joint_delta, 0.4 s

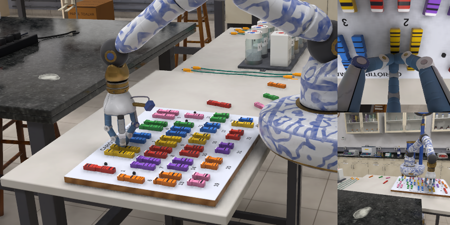R joints -37 52 -21 80 21 51 -49, 561 225 894, 0 0 -100, 50 87 0, 0, tips 0 -6 143, 5 4 143, -5 3 144. Torso joints 580. Base. Camera -136 1454 1506, 38 -85 -35, -92 -39 -5

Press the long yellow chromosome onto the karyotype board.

R496486496505497508504500t500493502i504502501m496503500 T499 B500500500
